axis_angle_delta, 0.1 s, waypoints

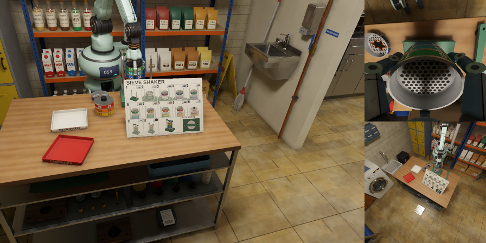R 412 41 187, -1 0 -100, 75 66 -1, 99, tips 0 -58 146, 50 29 147, -50 28 146. Base. Camera 1791 -581 879, -66 49 -57, 55 83 8

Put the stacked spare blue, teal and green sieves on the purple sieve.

position: 3.0 0.2 -1.5; rotation: 0.00 -0.40 -0.92 0.9; gripper: 8.5; thumb: 0.0 1.6 -0.1; index: -2.4 -1.0 -0.2; middle: 2.5 -1.3 -0.3
base: -0.1 0.0 0.0
